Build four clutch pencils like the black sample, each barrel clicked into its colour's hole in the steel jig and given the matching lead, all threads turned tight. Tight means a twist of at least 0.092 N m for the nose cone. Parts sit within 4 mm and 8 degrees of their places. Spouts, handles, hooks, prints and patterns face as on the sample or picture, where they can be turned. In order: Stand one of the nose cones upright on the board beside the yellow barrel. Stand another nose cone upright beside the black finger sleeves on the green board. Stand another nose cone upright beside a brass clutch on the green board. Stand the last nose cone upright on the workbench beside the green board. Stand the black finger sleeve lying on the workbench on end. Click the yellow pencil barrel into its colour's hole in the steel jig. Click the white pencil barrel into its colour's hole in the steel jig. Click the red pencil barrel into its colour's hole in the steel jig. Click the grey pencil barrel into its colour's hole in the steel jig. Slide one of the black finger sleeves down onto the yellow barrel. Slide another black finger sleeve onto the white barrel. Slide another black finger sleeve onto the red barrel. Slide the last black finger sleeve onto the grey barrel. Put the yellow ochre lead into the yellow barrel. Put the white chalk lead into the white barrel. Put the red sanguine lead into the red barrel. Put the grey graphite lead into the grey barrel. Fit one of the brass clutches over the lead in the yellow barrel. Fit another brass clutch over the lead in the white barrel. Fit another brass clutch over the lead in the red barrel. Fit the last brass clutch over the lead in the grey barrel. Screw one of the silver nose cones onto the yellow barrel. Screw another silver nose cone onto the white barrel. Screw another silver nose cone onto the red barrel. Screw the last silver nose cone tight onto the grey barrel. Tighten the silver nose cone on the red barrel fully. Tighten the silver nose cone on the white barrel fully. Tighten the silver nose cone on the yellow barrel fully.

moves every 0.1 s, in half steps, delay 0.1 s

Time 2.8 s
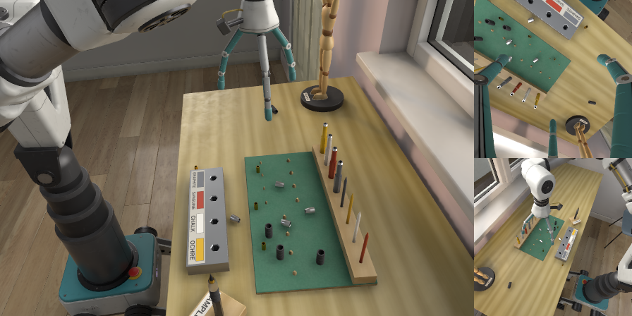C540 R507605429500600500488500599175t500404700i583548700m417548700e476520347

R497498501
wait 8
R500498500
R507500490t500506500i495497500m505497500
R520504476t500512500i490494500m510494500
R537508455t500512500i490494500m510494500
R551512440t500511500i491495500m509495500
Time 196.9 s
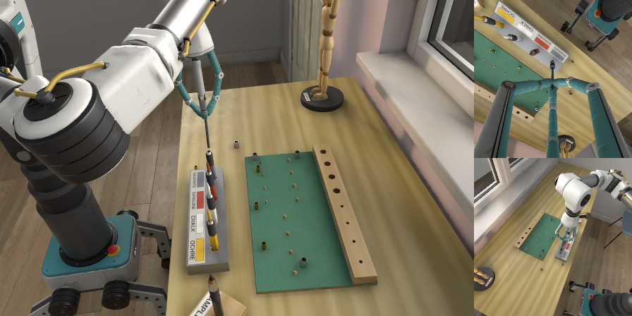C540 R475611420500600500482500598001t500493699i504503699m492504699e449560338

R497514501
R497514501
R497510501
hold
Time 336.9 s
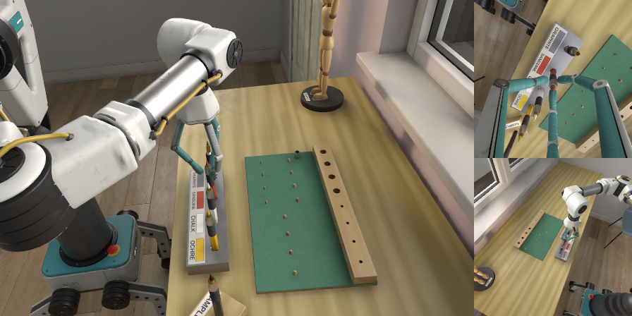C540 R475636402500600500595500531020t500483699i514508699m486508699e434569324

R499498502500392500500t500504501i497498501m503498501
R499498502500440500500t500503501i498499501
Rt500504498i494497498m506497498
Rt500501500i498499500m502499500
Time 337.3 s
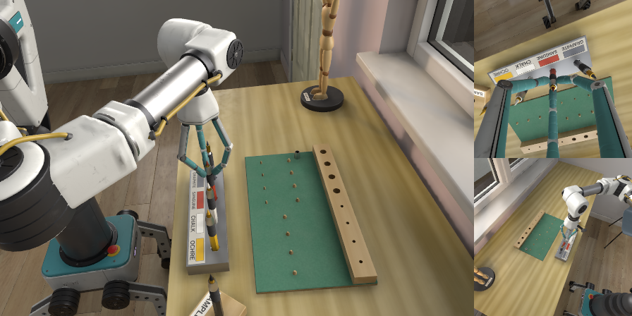C540 R476636402500600500570500571014t500487700i512507700m488506700e434569324

Rt500501500
Ri498499499m502499499
Rt500505498i492495497m508496497
Rt500508496i489493495m512494495
Rt500506498i492495497m508496497
Rt500504498i493496497
R497496501500524500500t500508497i488493495m512493495
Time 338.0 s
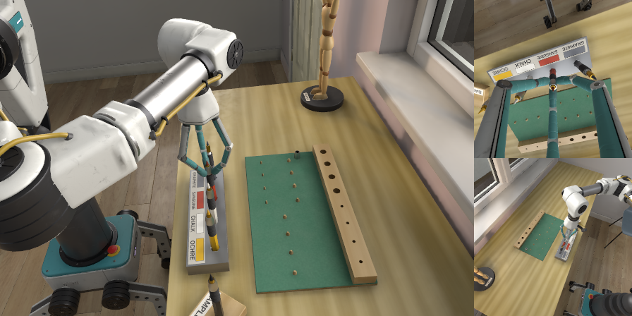C540 R476636402500600500570500571012t500487699i511506699m489506699e434569324

R497496501500570500500t500511496i485492494m515492494
R497496501500610500500i484492493
R497496501500634500500m515491494e495498496
R496496503500644500500
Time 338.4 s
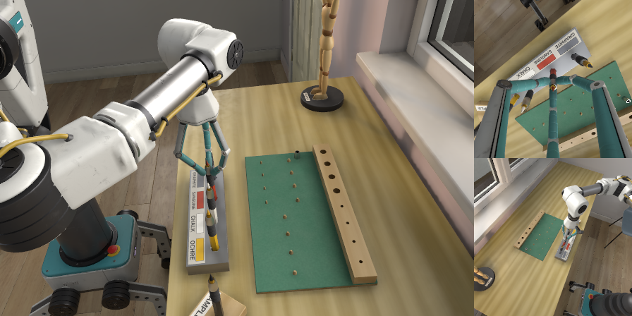C540 R476636402500600500596500530011t500488698i511506699m490506699e434569324

R496496503500646500500
R497498501500648500500
R497498501500648500500
R497498501500648500500e496498498
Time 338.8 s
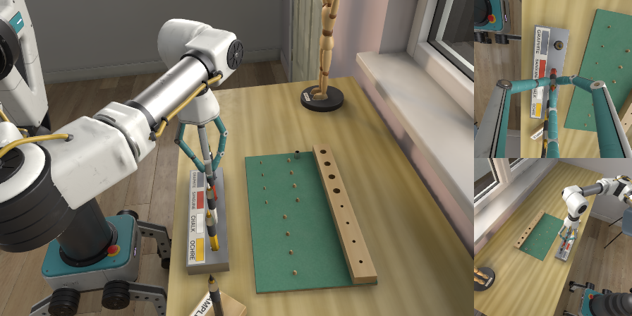C540 R476636402500600500586500449011t500488698i510506699m490506699e434570324

R497496501500648500500
R499496502500648500500
R496498503500648500500
R496498503498646499500
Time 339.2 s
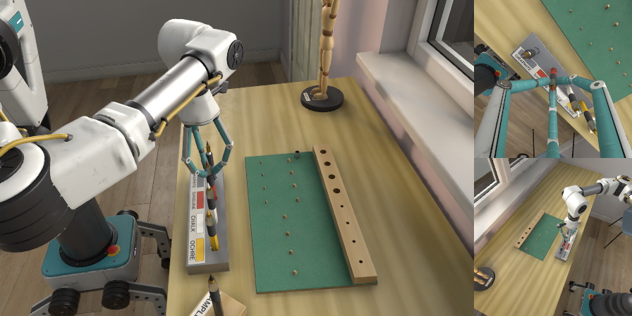C540 R476636402500600500520500402011t500488698i510506699m490506699e434569323

R496496503498646499500e497500496
R496496503500646500500
R499496502500648500500
R499498502500648500500
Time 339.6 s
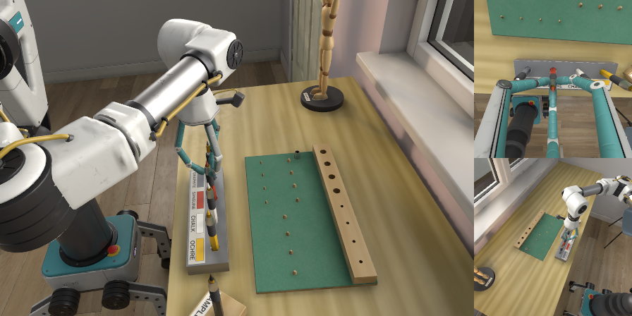C540 R475636402500600500441500419011t500488698i510506699m490506699e434570324

R499498502500648500500e496500498
R496496503498648499500
R496496503498648499500
R496498503498648499500
